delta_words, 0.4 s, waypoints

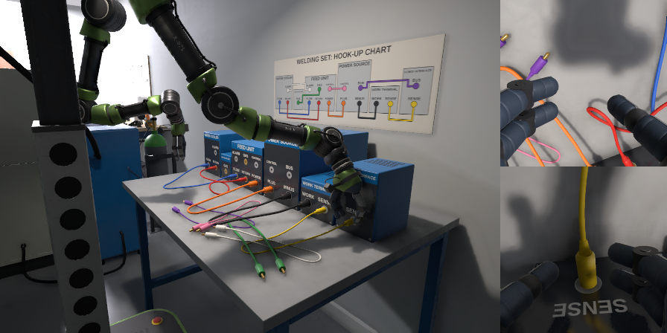R 298 354 855, 11 99 7, -56 0 83, 40, tips 0 -29 145, 12 28 147, -12 28 147. L -293 238 1246, 6 100 -1, 2 1 100, 40, tips 0 28 145, 12 -29 146, -12 -28 147. Base. Camera 1230, 0 22 97, 100 0 0

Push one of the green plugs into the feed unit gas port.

R left 76 up 81 near 13 ccw 1 open 44t500478500i500522499m500522500 L right 114 down 8 near 55 tipnear 1 cw 19 tipright 1 close 14t500491498i500508499m500509499 B500500500
